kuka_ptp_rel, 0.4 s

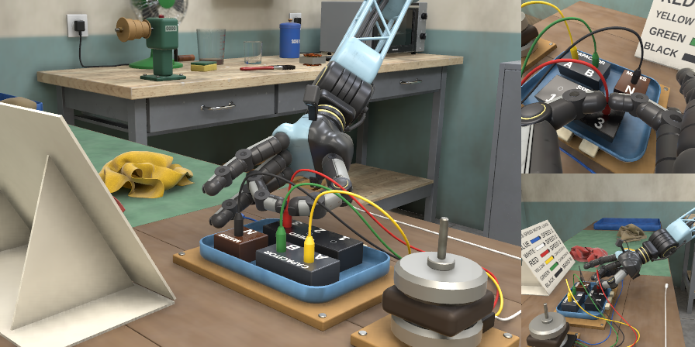R joints 68 94 56 101 39 9 -55, 790 -80 70, 66 61 -44, 69 -72 2, 1, tips 0 -14 156, 30 95 176, 0 10 158, -30 97 175. Torso joints 663. Base. Camera 1174 658 333, -41 -88 -25, -91 42 1

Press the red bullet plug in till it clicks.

PTP_REL {A1 0.31, A2 -0.71, A3 0.31, A4 0.82, A5 0.13, A6 -0.26, A7 0.30}
GRIP(0.0)
SET_ring({ring_x 0.0, ring_y -1.5, ring_z -0.3})
